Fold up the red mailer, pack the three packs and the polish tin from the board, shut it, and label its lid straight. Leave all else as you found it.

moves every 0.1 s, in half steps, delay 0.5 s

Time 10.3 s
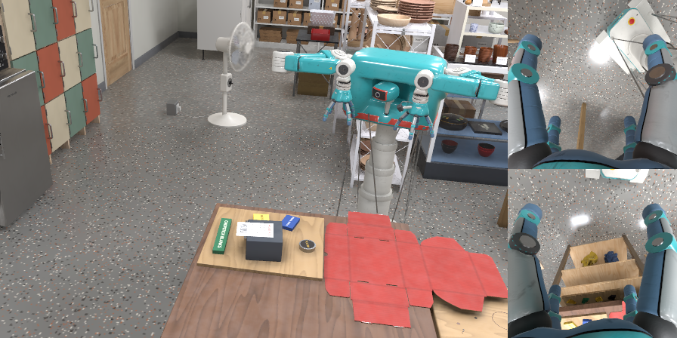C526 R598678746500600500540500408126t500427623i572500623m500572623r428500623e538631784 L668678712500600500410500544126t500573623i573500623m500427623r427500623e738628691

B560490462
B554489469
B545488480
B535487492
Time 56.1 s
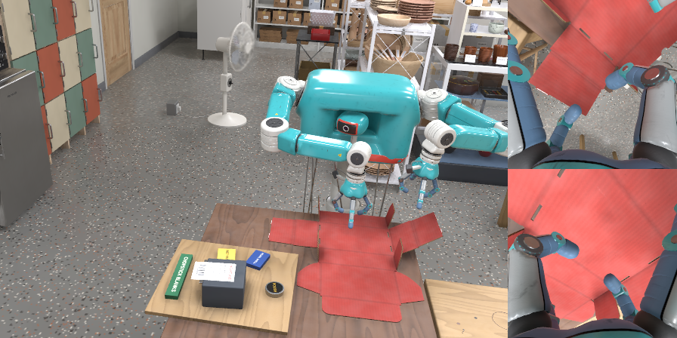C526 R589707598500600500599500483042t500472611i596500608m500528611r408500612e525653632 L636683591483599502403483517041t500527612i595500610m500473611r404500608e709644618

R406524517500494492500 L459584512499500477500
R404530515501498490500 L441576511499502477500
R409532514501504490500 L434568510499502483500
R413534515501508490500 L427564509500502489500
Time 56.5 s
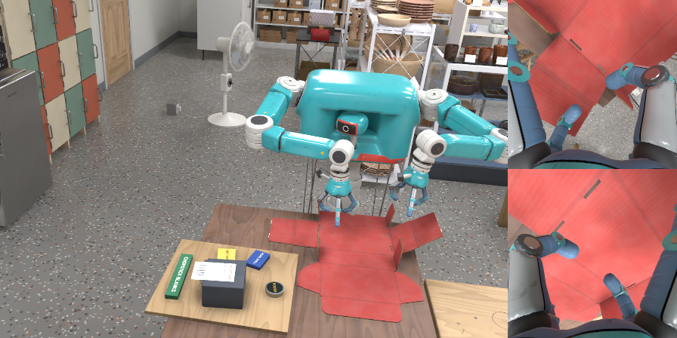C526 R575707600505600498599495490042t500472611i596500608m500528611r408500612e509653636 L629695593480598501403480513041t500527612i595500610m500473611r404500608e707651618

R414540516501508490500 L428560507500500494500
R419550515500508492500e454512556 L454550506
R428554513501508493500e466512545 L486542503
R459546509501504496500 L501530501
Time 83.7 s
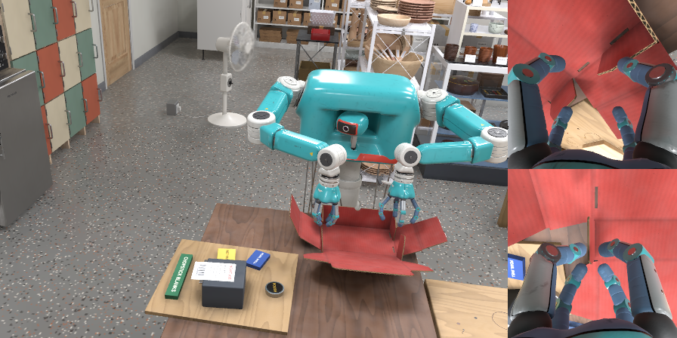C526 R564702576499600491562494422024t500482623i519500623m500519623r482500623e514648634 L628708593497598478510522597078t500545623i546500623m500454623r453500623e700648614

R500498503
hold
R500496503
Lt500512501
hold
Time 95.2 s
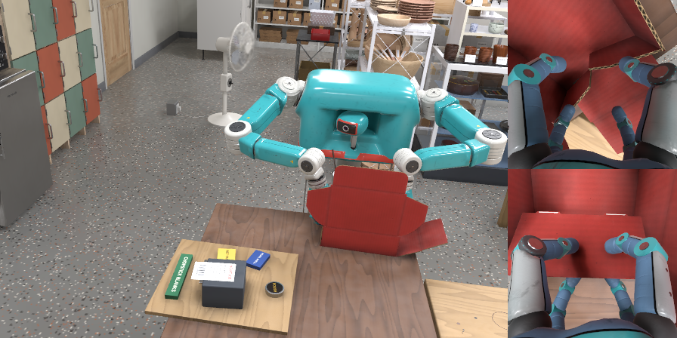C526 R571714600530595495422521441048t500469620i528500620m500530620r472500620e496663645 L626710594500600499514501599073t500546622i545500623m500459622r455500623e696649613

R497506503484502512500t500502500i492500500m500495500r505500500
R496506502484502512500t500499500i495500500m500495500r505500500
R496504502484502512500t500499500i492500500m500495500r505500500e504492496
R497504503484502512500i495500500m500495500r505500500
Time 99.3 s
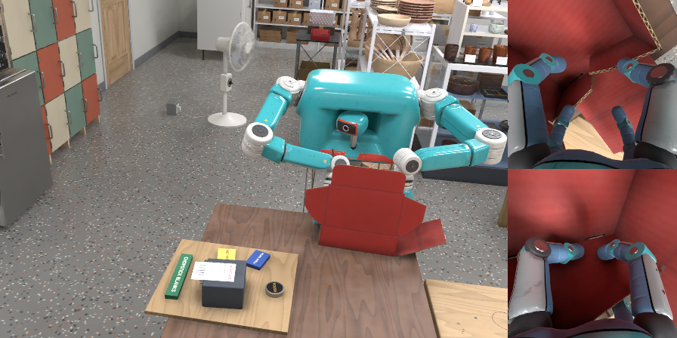C526 R567723602475581447431446451017t500479618i517500619m500509616r493500615e510662638 L626710594500600499514501599073t500544622i545500623m500458622r455500623e695649613

Rt500504500m500496501r503500501
Rt500503500m500496500
Rm500497500
Rm500498500
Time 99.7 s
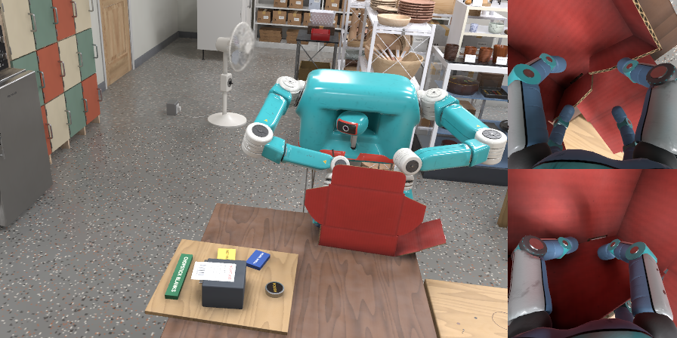C526 R567723602475582449432447449028t500470621i517500619m500511617r490500617e511662638 L626710594500600499514501599073t500544622i545500623m500458622r455500623e695649613

R501514499t500497501i501500501m500505502r493500503
R500506497493506505500t500492502i513500503m500518504r480500505
R500496497493506499500t500490502i521500503m500526504r472500505
R501486499491506492500t500492501i521500501m500523502r476500502
R501488499493504493500t500494500i513500500
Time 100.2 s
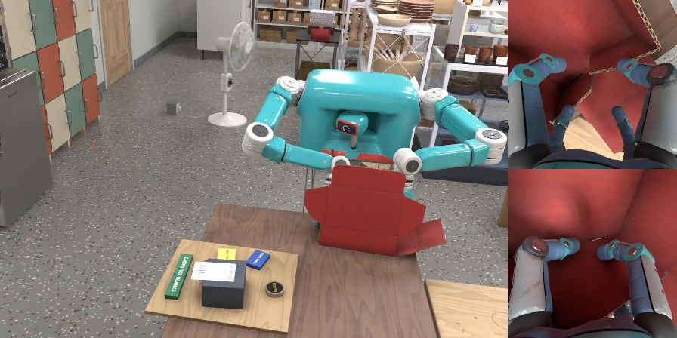C526 R567723602475582449433447448025t500472621i516500620m500511619r491500618e511662638 L626710594500600499514501599073t500544622i545500623m500458622r455500623e695649613

R500494500
hold
Rr499500500
R500498503501502499500t500499500i496500500m500496500r504500500
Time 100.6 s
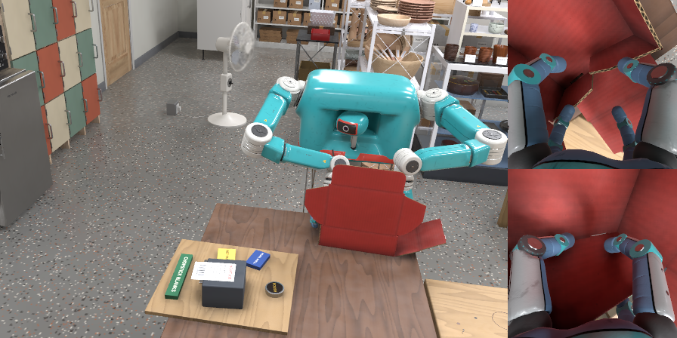C526 R567722602476582448431448450052t500464623i530500623m500529623r471500624e510662638 L626710594500600499514501599073t500545622i545500623m500459622r455500623e695649613

R507500510500506489500t500504500i494500499m500494499r506500499
R512504516496510480500t500513498i483500496m500483496r517500496
R508508512496508478500t500521494i473500490m500472490r527500490
R502508507496502480500t500527489i466500482m500466482r534500482
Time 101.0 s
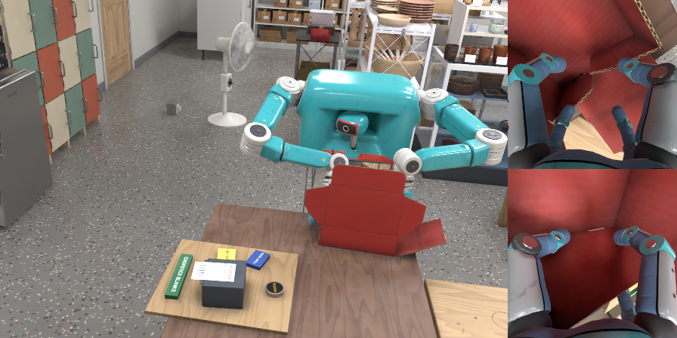C526 R567721602477581447429448452066t500459623i539500623m500539623r461500623e509662638 L626710594500600499514501599073t500545622i545500623m500459622r455500623e696649613

R500508503t500516493i479500489m500479489r521500489
R503504500497500497500t500489506i518500508m500519508r481500508
Rt500482509i522500510m500524510r476500510
R503502500t500492506i510500507m500510507r490500507
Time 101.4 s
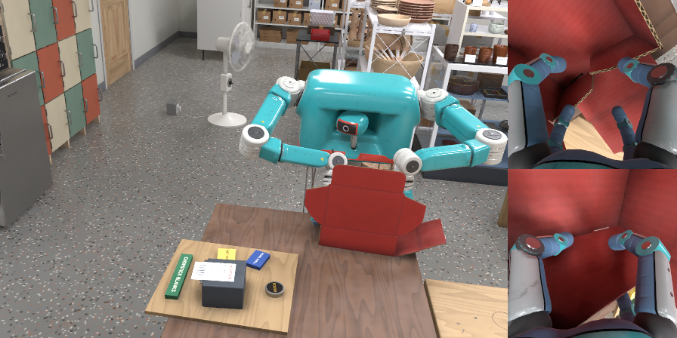C526 R569722604483583447422456456048t500467622i528500621m500528621r472500621e508664640 L626710594500600499514501599073t500545622i545500623m500459622r455500623e696649613

Rt500513495i480500492m500480492r520500492
Rt500527487i461500478m500461478r539500478
Rt500526485i465500475m500465475r535500476
Rt500513493i476500484m500477484r523500485
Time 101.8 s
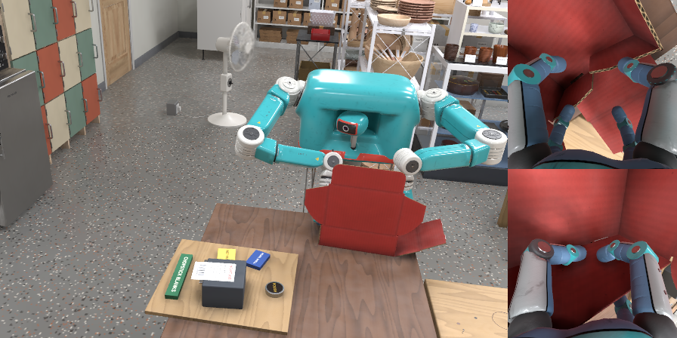C526 R569723604488583446419460457030t500477620i521500620m500520620r480500619e504666642 L626710594500600499514501599073t500545622i545500623m500459622r455500623e696649613

R500500500t500511493i476500483r522500485
R499500501
R497500500r522500484
Rm500478483
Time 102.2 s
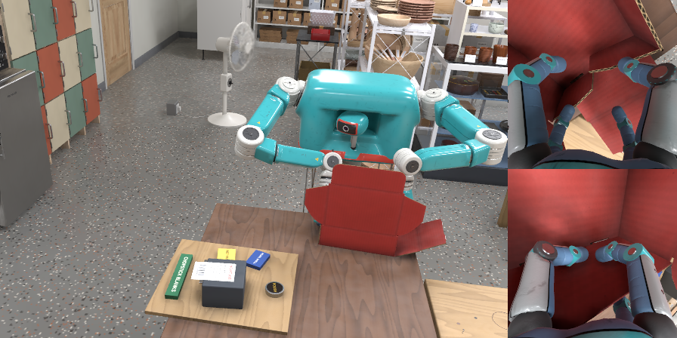C526 R568723604488583446419461457013t500486617i514500618m500512618r488500617e504666642 L626710594500600499514501599073t500545622i545500623m500458622r455500623e695649613

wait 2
R500498500502500513500e521490486
R500498500505500527500
R501498499507500531500
R503500497506502532500
R501506496
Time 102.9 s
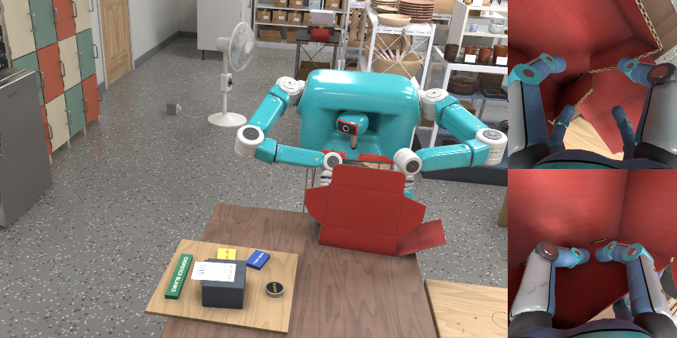C526 R568723604488583446419460457012t500487617i514500619m500512618r488500617e504666642 L626710594500600499514501599073t500545622i545500623m500458622r455500623e695649613

R500514497499504513500
R498518496
R498524496
hold
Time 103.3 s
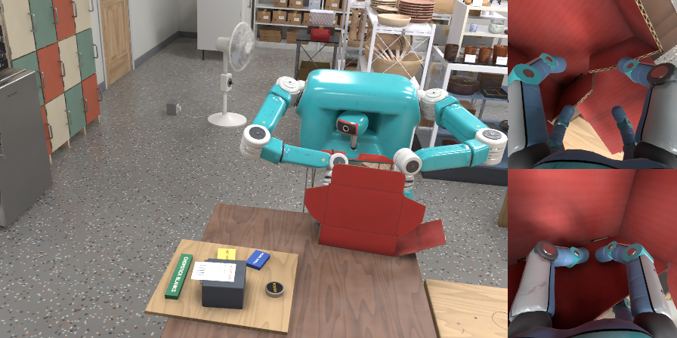C526 R568723605477583448425451455014t500485618i514500619m500512618r490500617e510664639 L626710594500600499514501599074t500545622i545500623m500458622r455500623e695649613

hold
Rt500512493i480500485m500479485r517500487
Rt500506497i487500492m500487492r510500494
R500526497t500502500i492500496m500492496r505500498
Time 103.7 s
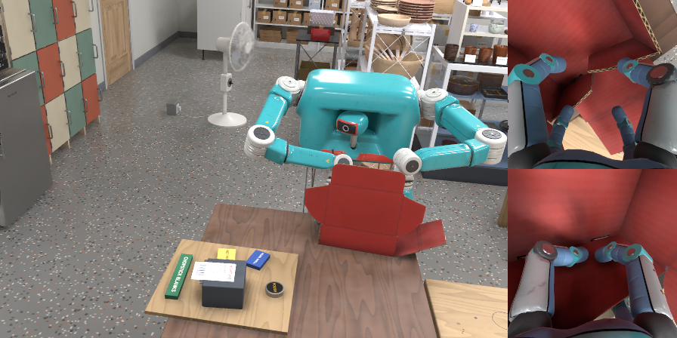C526 R569723605473582450428448453015t500485618i513500619m500513619r490500617e512664638 L626710594500600499514501599074t500544622i545500623m500456623r455500623e695649613

Rt500499501i496500498m500496498r501500500
Rt500497502i499500500m500499500r499500501
R498524496t500496502i501500500m500501500r497500501
R498524496t500496502i503500501m500502501r496500502
Rt500496502i503500501m500502501r495500502
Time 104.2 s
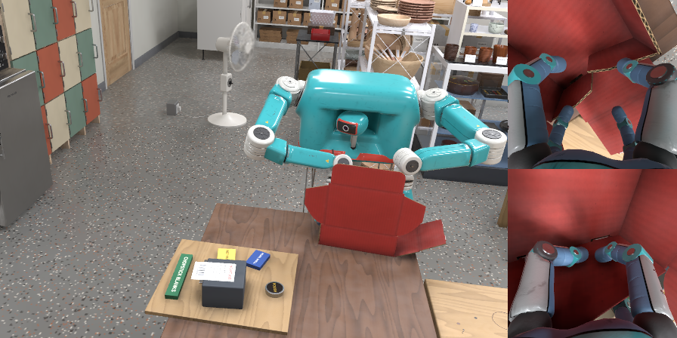C526 R569723605473583450428449453015t500485618i513500618m500513619r490500617e512664638 L626710594500600499514501599074t500543622i545500623m500456623r455500623e695649613

R498522496t500501501i500500501m500499501r500500501
Rt500501501r501500501
R498520496t500501500i499500500m500499500r501500500
R498512496t500500499i500500499r499500500
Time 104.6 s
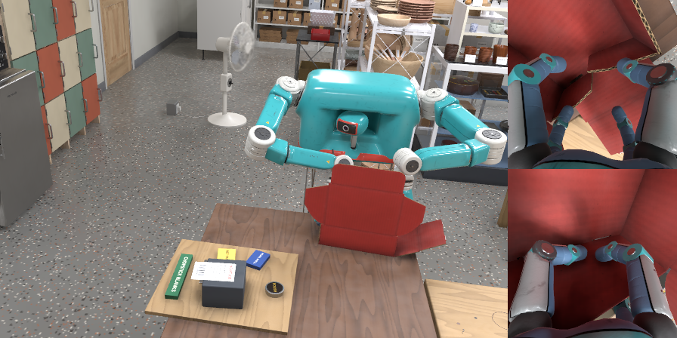C526 R569723605472583451429448453019t500482619i514500619m500514619r488500618e513665638 L626710594500600499514501599074t500544622i545500623m500456623r455500623e695649613

R498504496t500498500i501500500m500501500r498500500
R498494496490502499500t500497500i503500500m500503500r497500500e499494499
R498484496488502492500t500496500i504500500m500504500r496500500
R498486496490502493500t500496500i505500500m500505500r495500500
R500492500t500487501i516500502m500516502r483500502
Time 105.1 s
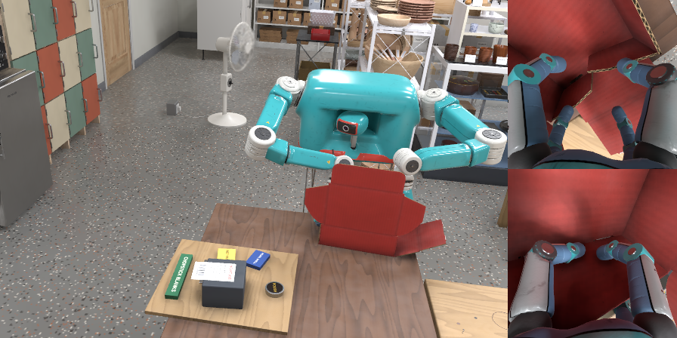C526 R569724605471583453429448452022t500480621i516500620m500516620r486500620e513665638 L626710594500600499514501599074t500544622i545500623m500456623r455500623e695649613

Rt500487502i518500503m500518503r481500503
Rt500490501i515500502m500515502
Ri509500501m500509501r491500501
Rt500498500
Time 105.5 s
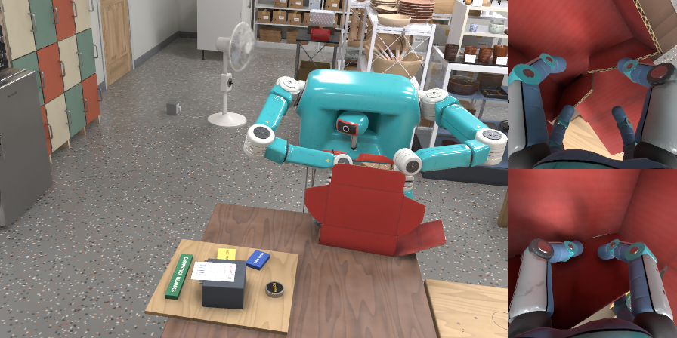C526 R568722604474582450427449454028t500476621i518500620m500518620r483500620e512663638 L626710594500600499514501599073t500544622i545500623m500458623r455500623e695649613

R500496500501502499500
R500482503511506488500
R497464506522508476500m500501500r499500500
R493454505526506472500
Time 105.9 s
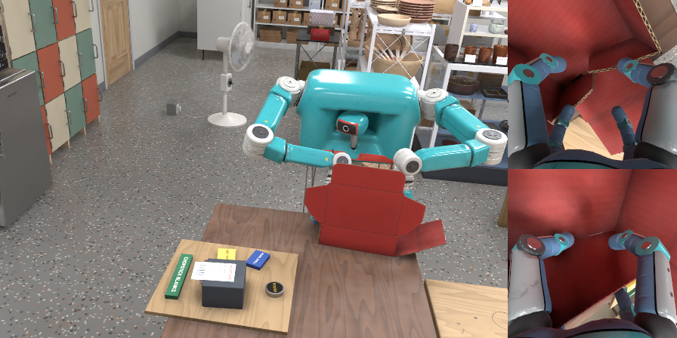C526 R568721604474582448427449456058t500463623i534500622m500534623r466500623e511663638 L626710594500600499514501599073t500544622i545500623m500458623r455500623e695649613

R489452500526504472500t500496500i504500500m500504500r496500500
R489454498529502478500t500494500i506500500m500506500r494500500
R487458496533502487500t500497500i503500500m500503500r497500500
R482466499535500491500t500491500i510500500m500510500r490500500e485474502
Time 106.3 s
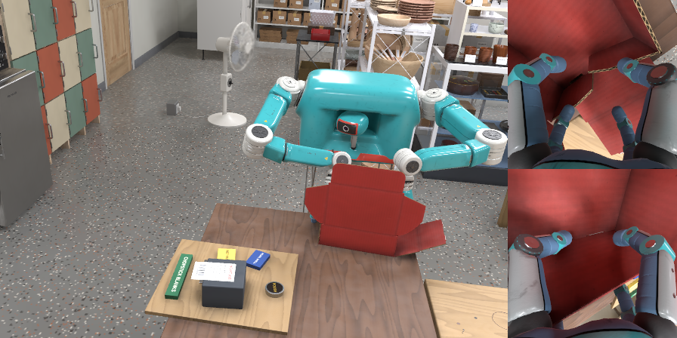C526 R568720605476584451424453456063t500462623i538500623m500538623r462500623e510663638 L626710594500600499514501599073t500544622i545500623m500458623r455500623e695649613

R472476504535500491500m500508500r492500500
R474490511529500492500
R482506516521500495500
R492516512511500500500
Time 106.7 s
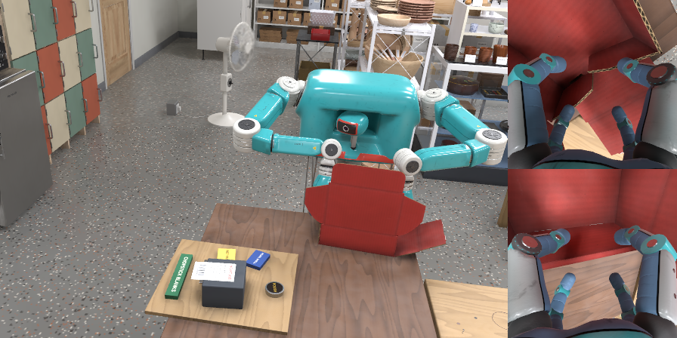C526 R566710605493595471415478451070t500458623i541500623m500541623r459500623e501658641 L626710594500600499514501599073t500544622i545500623m500458623r455500623e695649613

R497522506
R501524501
R501524501i500500501
R501524501
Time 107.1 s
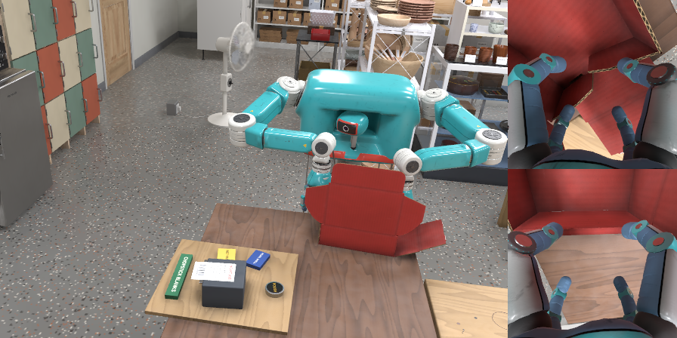C526 R562705607499600495415497448086t500450623i550500623m500549623r451500623e498655642 L626710594500600499514501599073t500544622i545500623m500458623r455500623e695649613

R503524500t500500501
hold
Ri501500502
hold
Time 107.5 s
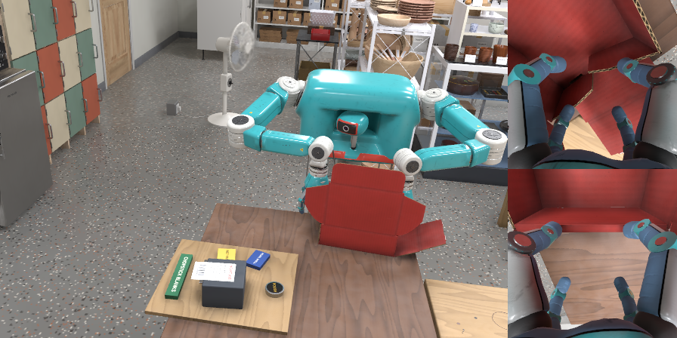C526 R561708608500600499415500448087t500449623i551500622m500550623r450500623e497657643 L626710594500600499514501599073t500544622i545500623m500458623r455500623e695649613

Rt500500501
Ri502500502
hold
hold
